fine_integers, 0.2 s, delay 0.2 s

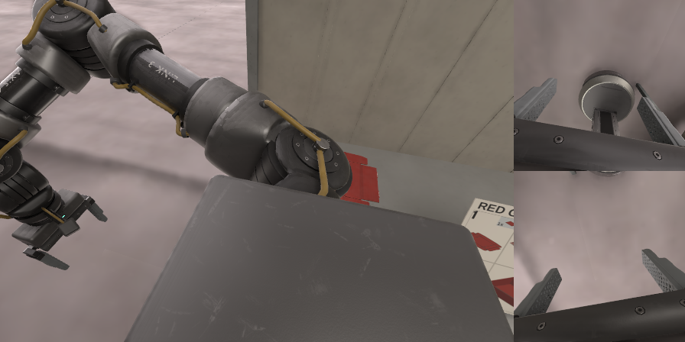R 521 -188 1032, 0 0 -100, 0 100 0, 110. L 519 191 1032, 0 0 -100, -1 -100 0, 110. Base. Head -75 48. Camera 71 -74 1521, 17 -65 -74, -97 -26 0
52133,-18753,103232,-66,31403,64,11000,51943,19059,103220,31407,-100,-55,11000,0,0,0,-13089,8368

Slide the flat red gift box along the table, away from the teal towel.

52109,-18971,103214,-59,31402,87,11000,52018,18827,103207,31425,-104,-56,11000,1,0,-1051,-13084,8369
